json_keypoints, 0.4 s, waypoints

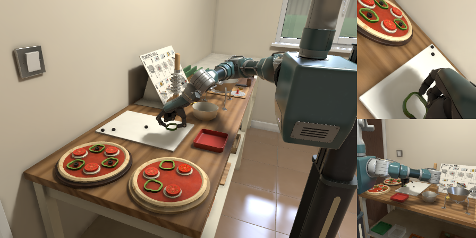R 460 -123 60, 1 0 -100, 99 12 1, 27, tips 16 19 107, 16 76 108, 7 45 63, -10 43 56, -22 41 52. Base. Camera 257 728 507, 18 -89 -42, -97 -22 4
{"arm": {"points": [459.1, -122.3, 179.9, 437.2, -125.4, 59.7, 483.6, -119.7, 60.2], "thumb": [16.1, 18.6, 106.6], "index": [16.2, 75.5, 107.7], "middle": [6.7, 45.1, 62.9], "ring": [-10.0, 42.8, 56.2], "little": [-21.9, 41.4, 51.5]}, "base": [0.0, 0.0, 0.000]}

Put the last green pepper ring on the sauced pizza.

{"arm": {"points": [397.1, 16.4, 182.1, 383.1, 13.2, 62.0, 414.0, 19.6, 62.3], "thumb": [16.0, 22.5, 105.6], "index": [16.6, 70.0, 106.3], "ring": [-10.0, 43.0, 55.9], "little": [-21.6, 41.4, 51.6]}, "base": [0.0, -0.2, 0.000]}
